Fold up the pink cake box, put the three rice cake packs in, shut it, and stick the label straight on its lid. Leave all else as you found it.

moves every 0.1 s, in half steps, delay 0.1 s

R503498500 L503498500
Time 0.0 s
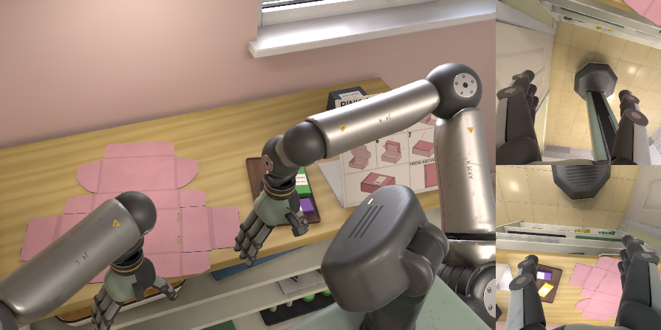C543 R519715428500600500413500450126t500425645i523574647m500574647r477574647e592629441 L451728391501600500587499550126t500576645i523426647m500426647r477426647e426639323

B500495499
B500481495
R506500500 B499466491
B498458489
B499460489
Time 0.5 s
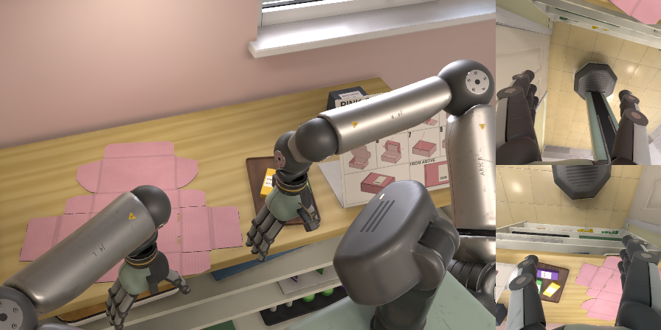C543 R528715433501600500412501452126t500425645i523574647m500574647r477574647e600629444 L460728397501600500588499548126t500576645i523426647m500426647r477426647e432639329

B500471492
hold
hold
hold
hold
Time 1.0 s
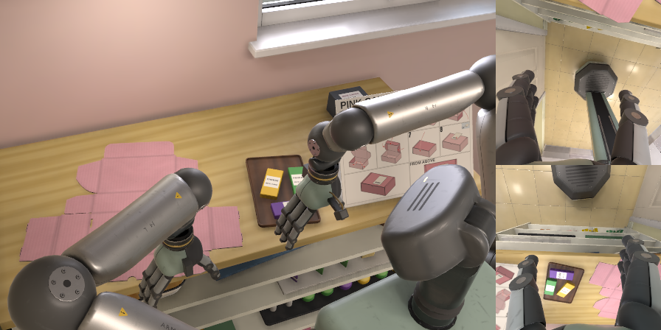C543 R540715438501600500411500454126t500425645i523574647m500574647r477574647e613629449 L470728404501600500588499547126t500576645i523426647m500426647r477426647e443639337

hold
hold
hold
L498500496
hold
